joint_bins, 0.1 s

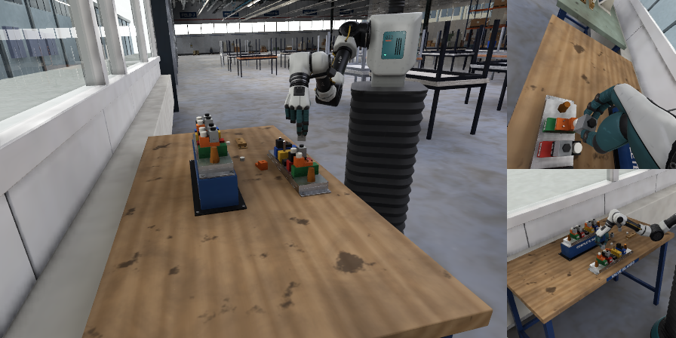R joints 43 11 81 15 -87 -8, 625 -293 1060, 0 0 -100, 99 13 0, 21, tips 14 28 124, 23 64 126, 6 65 125, -10 43 56, -22 41 51. Torso joints 448. Base. Camera 1610 -137 1327, -88 -29 -37, -30 95 -4

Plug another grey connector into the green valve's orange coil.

128 128 128 128 128 128 16 128 128 128 128 128 128 128 128 128 128 128 128 128 128 128 128 126 126 128
